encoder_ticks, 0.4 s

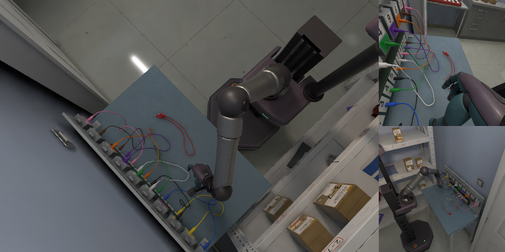R joints 7 49 40 88 119 -77 -1, 584 68 191, 42 2 -91, -42 -88 -21, 48, tips 15 4 124, 15 90 125, 7 44 74, -10 40 66, -21 40 59. Torso joints 746. Base. Camera 570 37 1497, -10 -11 -99, -74 68 0
2123,2600,2499,3052,3398,1176,2036,48,15,4,124,15,90,125,7,44,74,-10,40,66,-21,40,59,746,0,0,2048

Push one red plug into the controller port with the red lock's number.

2224,2603,2421,3138,3396,1187,2092,48,15,3,124,15,90,125,7,44,74,-10,41,66,-22,40,58,746,0,0,2048
